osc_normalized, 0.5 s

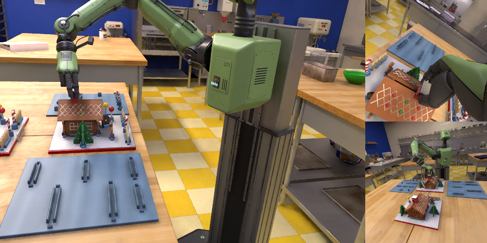R 492 -327 156, -5 3 -100, 42 91 1, 25, tips 15 26 125, 24 65 126, 6 66 125, -10 43 56. Base. Camera 850 675 471, -60 -71 -36, -78 62 8

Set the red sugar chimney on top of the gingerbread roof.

[0.000, 0.000, 0.000, 0.000, 0.000, 0.000, 0.35, -0.017, -0.162, 0.039, 0.010, 0.100, 0.022, 0.004, 0.076, 0.020, 0.000, 0.000, 0.000, 0.000, 0.000, 0.000]
